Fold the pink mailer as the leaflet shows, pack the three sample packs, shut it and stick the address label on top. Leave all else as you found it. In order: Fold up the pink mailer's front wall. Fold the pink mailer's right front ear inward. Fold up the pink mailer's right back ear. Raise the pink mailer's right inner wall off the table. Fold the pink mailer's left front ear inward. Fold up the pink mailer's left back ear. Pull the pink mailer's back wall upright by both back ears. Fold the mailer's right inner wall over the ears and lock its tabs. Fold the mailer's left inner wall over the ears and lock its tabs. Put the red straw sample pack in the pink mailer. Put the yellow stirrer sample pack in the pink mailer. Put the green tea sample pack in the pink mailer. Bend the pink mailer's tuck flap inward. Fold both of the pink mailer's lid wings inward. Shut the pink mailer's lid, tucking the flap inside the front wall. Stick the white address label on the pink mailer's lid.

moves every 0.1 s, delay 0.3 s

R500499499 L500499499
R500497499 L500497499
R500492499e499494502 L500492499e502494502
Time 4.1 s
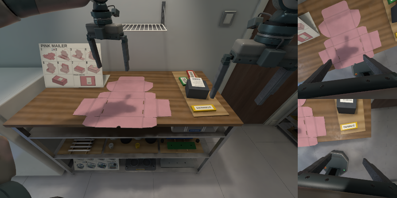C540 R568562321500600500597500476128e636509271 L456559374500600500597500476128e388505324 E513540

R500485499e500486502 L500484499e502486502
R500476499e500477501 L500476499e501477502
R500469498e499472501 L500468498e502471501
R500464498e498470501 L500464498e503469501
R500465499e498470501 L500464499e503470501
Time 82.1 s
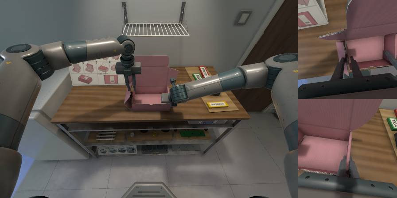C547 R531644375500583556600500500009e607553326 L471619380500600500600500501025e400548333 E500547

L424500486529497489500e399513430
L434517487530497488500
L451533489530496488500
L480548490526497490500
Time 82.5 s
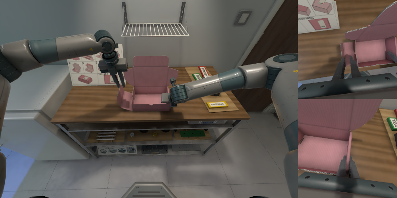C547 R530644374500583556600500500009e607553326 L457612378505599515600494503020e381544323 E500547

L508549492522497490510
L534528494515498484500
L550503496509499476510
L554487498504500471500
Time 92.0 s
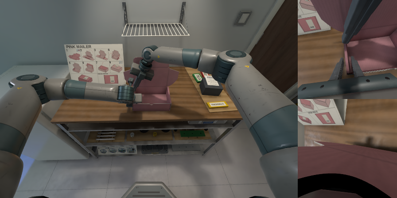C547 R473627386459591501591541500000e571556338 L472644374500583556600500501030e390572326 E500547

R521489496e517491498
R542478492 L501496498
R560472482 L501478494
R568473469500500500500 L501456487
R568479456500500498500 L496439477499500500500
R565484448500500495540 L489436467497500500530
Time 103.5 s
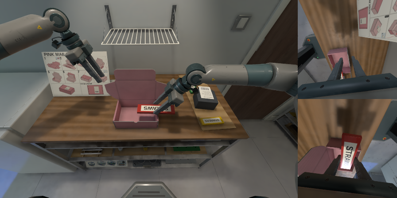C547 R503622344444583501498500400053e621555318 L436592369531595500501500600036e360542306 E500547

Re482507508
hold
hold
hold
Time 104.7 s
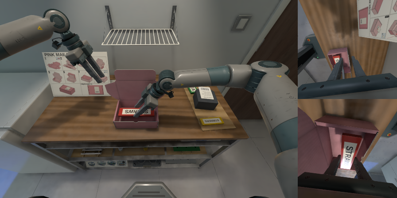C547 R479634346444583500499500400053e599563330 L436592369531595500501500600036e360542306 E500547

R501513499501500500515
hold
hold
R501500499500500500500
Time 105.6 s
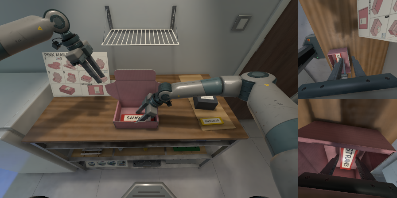C547 R479648345444583501499500400068e598571329 L436592369531595500501500600036e360542305 E500547

R516430498500499496500e513451501
R534432495500498492503e519444497 Le502499502
R556450494500498489500e532450489
R574469493500498487500
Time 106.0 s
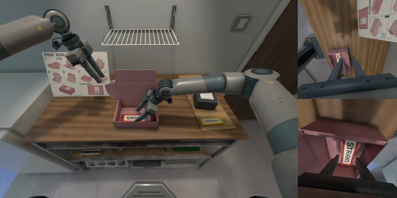C547 R479640346444583501499500400068e598568329 L436593368531595500501500600036e360542305 E500547

R586485492500498486500
R591495492500498486500
R592499492500498485500e550482466
R593501492500498485500e547485464
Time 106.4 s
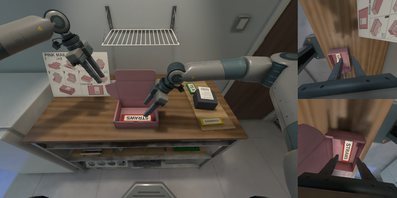C547 R496625344454589500501501400071e607553327 L436593369531595500501500600036e360542305 E500547

R593501492500497485500e547485461
R593500492500497485500e546490459
R594500492500498485500e541491459
R594500494500498485500e539493458
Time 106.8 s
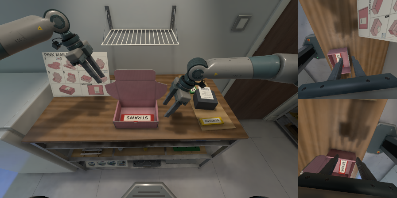C547 R523624342467595500503501400071e623546316 L436592369531595500501500600036e360542305 E500547

R594499495500498485500e537495457
R594499496500498485500e534497457
R593501497500498485500e531500458
R590506497500498486500e527502460
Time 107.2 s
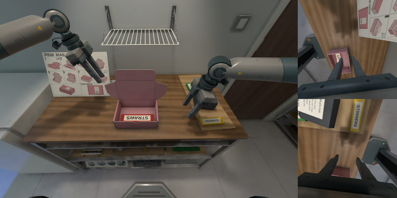C547 R552624341481598500506501400071e637543303 L436592369531595500501500600036e360542305 E500547

R575525497500499489500e520509469
R557541498500499493500
R534540498
hold
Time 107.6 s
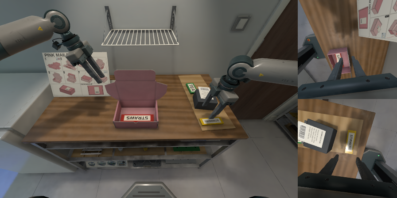C547 R579625340496600500508501400071e647543289 L436593369531595500501500600036e359542306 E500547

hold
hold
hold
hold
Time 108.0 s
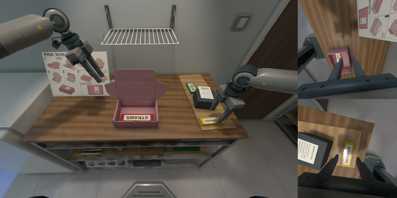C547 R590634340499600500508500400071e651546283 L436592369531595500501500600036e359541306 E500547

R499515498
R499529497
R499535497
R499530498
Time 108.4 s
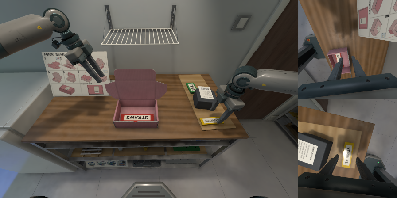C547 R591635340500600500508500400071e651546283 L436592369531595500501500600036e360541306 E500547

R499521499
R499513499501500500467
hold
hold
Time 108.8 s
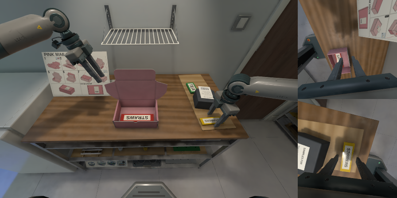C547 R590645339500600500509500400071e650550284 L436592369531595500501500600036e360541306 E500547

hold
R500500499
hold
R500495499
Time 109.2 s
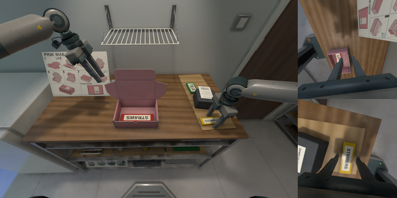C547 R590647339500600500509500400057e650552285 L436592369531595500501500600036e360541306 E500547

R500474499500500500494
R498450499e502479495
R486433500500501500500
R471431500
R450447501499502499500
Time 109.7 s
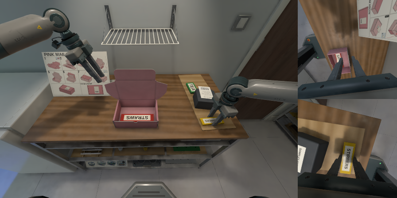C547 R590646339500600500508500400044e650551284 L436592369531595500501500600036e360541306 E500547

R433465503499502499500
R422483503499502500500e454483560
R417492504500502500500
R415497503500502501500
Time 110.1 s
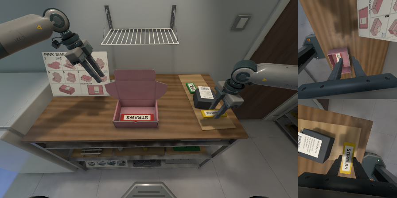C547 R584626340500600501507501400044e649543287 L436591369531595500501500600036e359541306 E500547

R414499502500502501500
R414499502500502501500e433495556
R414499503500502501500e430497552
R415499503501502501500e427496547
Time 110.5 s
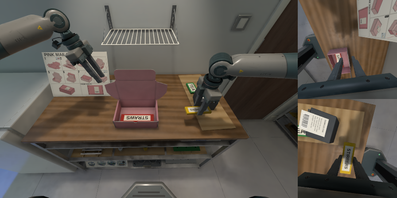C547 R563623341501600500505500400044e634539305 L436592369531595500501500600036e360541305 E500547

R414499503501502501500e423500543
R415499503501502501500e420501538
R415499503500502501500e421501532
R415499503
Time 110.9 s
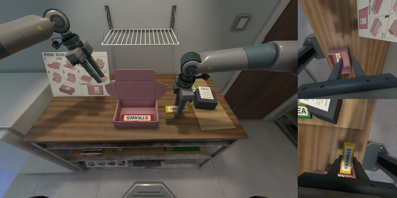C547 R533623342501600500503500400044e613537322 L436592369531595500501500600036e360542305 E500547

R415500503
R418505503501501501500
R426510502
R448510501
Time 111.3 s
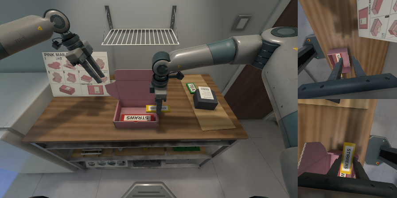C547 R510623344501600500501500400044e589537333 L436592369531595500501500600036e360542305 E500547

R471506500
hold
R498500499
hold
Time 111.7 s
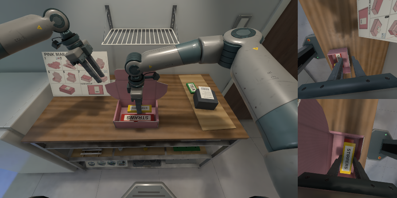C547 R483625345501600500500500400044e566539338 L436592369531595500501500600036e360541305 E500547

hold
R500514499
R501530499
R502544499
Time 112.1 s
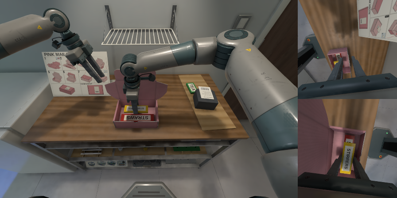C547 R480626345500600500499500400044e563540338 L437592368531595500501500600036e360541305 E500547

R502547500e495529502
R502541499
R501532499
R501521499
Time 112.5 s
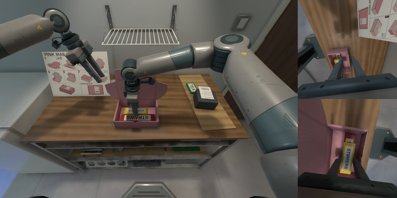C547 R480631345500600500500500400044e563545339 L436592369531595500501500600036e360541305 E500547

R501512499500500500514
R501505499
hold
R501500499
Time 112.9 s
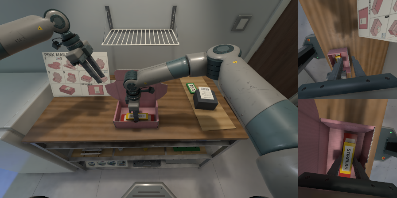C547 R480644345500600500500500400044e561552339 L436592368531595500501500600036e360542305 E500547

hold
hold
hold
hold
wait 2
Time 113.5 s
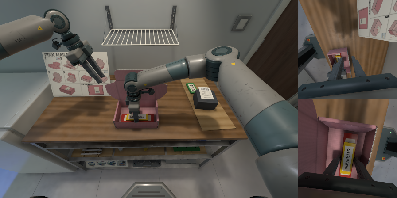C547 R480646345500600500500500400058e561553339 L436592369531595500501500600036e360542305 E500547

R502473499
R505449499500501500500
R518433499501507501500
R536436497502514501500
R556453496502520502500e561467489
R571471496502524503524e574477484
R581486496502527503500
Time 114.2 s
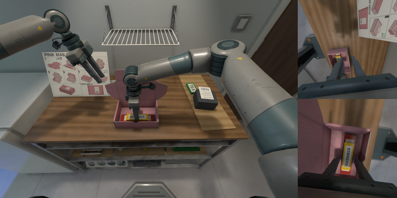C547 R482635345500600500498500400058e564546338 L437593368531595500501500600036e360542305 E500547

R585494497503528503500
R585497500503528503500
R584498507503528503500
R581499520502528503500e571503463
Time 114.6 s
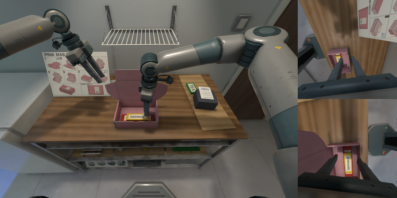C547 R500623345497600503475503403082e585537334 L437592369531595500501500600036e360542305 E500547

R576500533502529503500
R568500548502529503500
R561500558503528503500
R556499565503528503500
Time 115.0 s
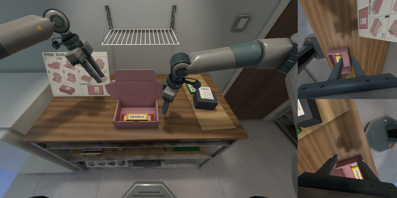C547 R526623347495600508447504415082e610537324 L436592369531595500501500600036e360542305 E500547

R553499568504528502500e510506493
R551498570504528502500e505506497
R551498570504528502500e498504502
R551498571504528503500
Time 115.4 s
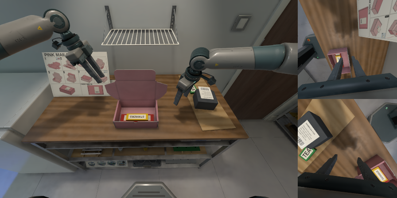C547 R546623363494599511424503435082e623539315 L436592369531595500501500600036e360542305 E500547

R551499571504528503500
R551502570504527503500
R549508568504524502500
R540525556503517501500
